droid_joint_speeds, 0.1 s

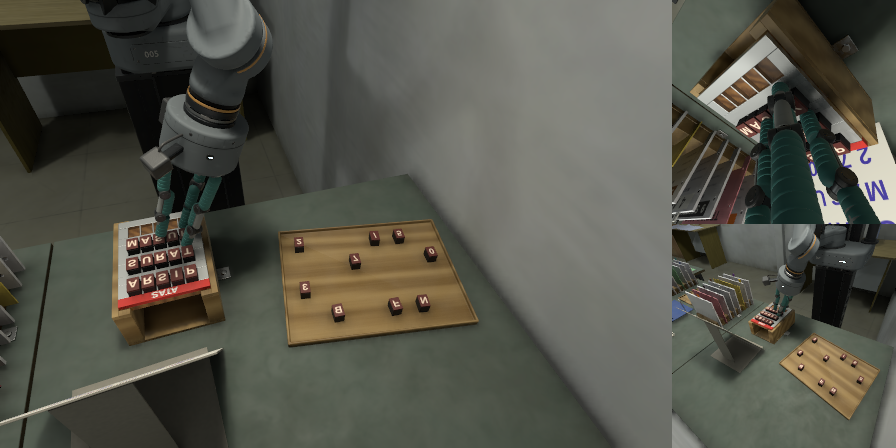R joints 17 -39 37 115 -45 48 -143, 527 -29 106, 0 -38 -92, -1 92 -38, 30. Torso joints 764. Camera 1000 28 562, -65 27 -71, 34 94 5

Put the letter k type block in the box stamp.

[-0.01, 0.01, -0.10, 0.02, 0.02, 0.08, -0.09, 0.76, 0.000]
